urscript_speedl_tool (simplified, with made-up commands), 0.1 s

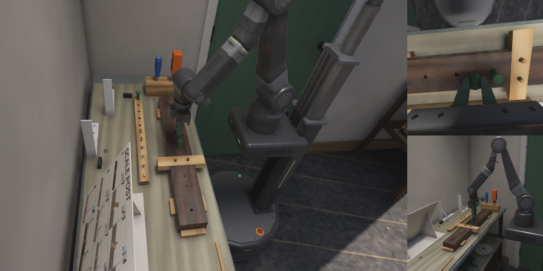R 31 752 794, 0 100 0, 21 0 -98, 20. Base. Camera 871, 12 69 71, 99 -17 0

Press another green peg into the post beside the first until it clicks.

speedl(in_tool([0.003, 0.004, 0.019, 0.00, 0.00, 0.00]), a=5)
rq_move(254)
set_base([0.000, 0.000, 0.00])
